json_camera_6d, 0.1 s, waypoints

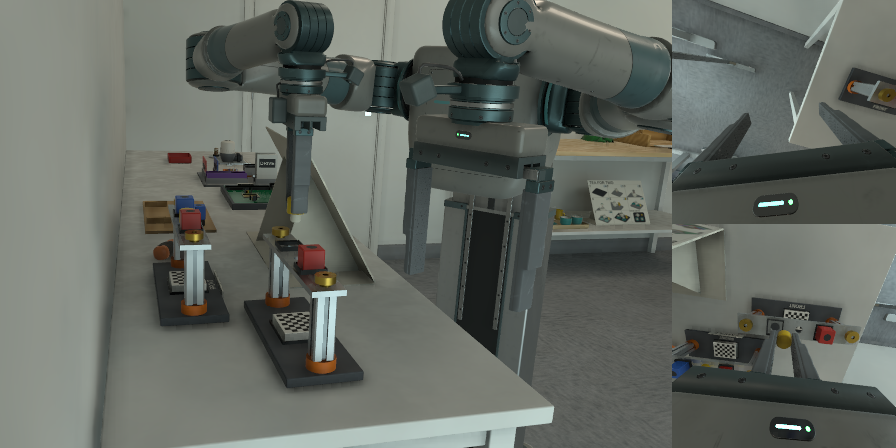R -61 -33 1019, -5 97 25, 28 26 -92, 26. L 135 58 699, -5 97 24, -66 -21 72, 128. Base. Camera 427, 5 -97 -24
{"right": {"position": [-0.061, -0.033, 1.019], "rotation": [0.957, -0.021, 0.288, 0.283, 0.255, -0.924], "gripper": 0.026}, "left": {"position": [0.135, 0.058, 0.699], "rotation": [-0.746, 0.121, -0.655, -0.664, -0.208, 0.718], "gripper": 0.128}, "base": [0.000, 0.000, 0.000]}

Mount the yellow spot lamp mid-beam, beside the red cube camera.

{"right": {"position": [-0.048, 0.008, 0.993], "rotation": [0.952, -0.018, 0.305, 0.299, 0.247, -0.922], "gripper": 0.001}, "left": {"position": [0.135, 0.057, 0.699], "rotation": [-0.746, 0.121, -0.655, -0.664, -0.207, 0.718], "gripper": 0.128}, "base": [0.000, 0.000, 0.000]}
